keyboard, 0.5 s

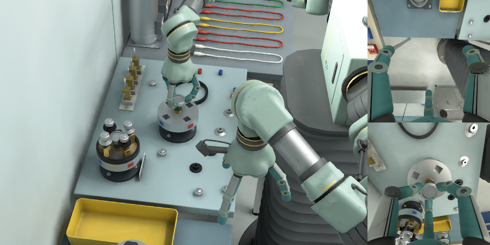R 2 1141 1261, -1 100 0, 61 0 -80, 32, tips 0 -22 145, 21 13 145, -22 12 146. L 138 937 760, 0 100 0, -40 0 92, 142, tips 0 82 147, 71 -41 147, -71 -41 147. Base. Camera 1266, 1 70 71, 100 -2 0

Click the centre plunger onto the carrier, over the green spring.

R> a1 r3 x15 index 1 -1 0
